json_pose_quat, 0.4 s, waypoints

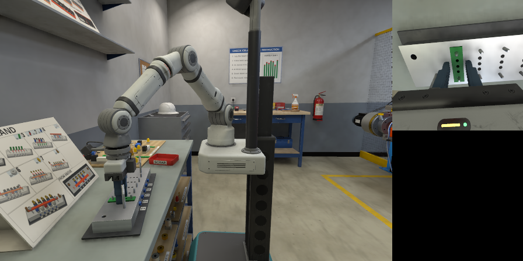R 364 559 52, 0 0 -100, 18 -98 0, 30. Base. Camera 89 1102 347, 9 -98 -18, -100 -9 -2
{"arm": {"position": [0.364, 0.559, 0.052], "rotation": [0.000, -0.996, -0.090, 0.000], "gripper": 0.030}, "base": [0.000, 0.000, 0.000]}

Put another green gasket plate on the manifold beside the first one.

{"arm": {"position": [0.368, 0.545, 0.107], "rotation": [0.000, -0.996, -0.087, 0.000], "gripper": 0.035}}
